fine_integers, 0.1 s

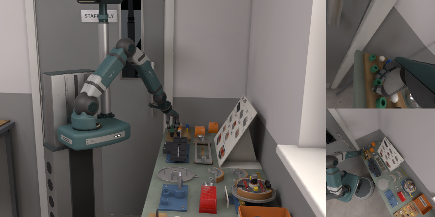R 14 568 18, 0 0 -100, -5 100 0, 17, tips 15 29 125, 24 60 125, 6 61 126. Base. Camera 1552 -785 627, -75 62 -23, 64 77 1
1418,56824,1800,750,-31365,42,1677,1515,2880,12471,2356,6023,12550,602,6093,12554,0,0,0

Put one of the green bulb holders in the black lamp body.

1417,56820,1786,740,-31375,44,46,1615,4380,12070,2356,5723,12450,602,5693,12354,-7,0,-6
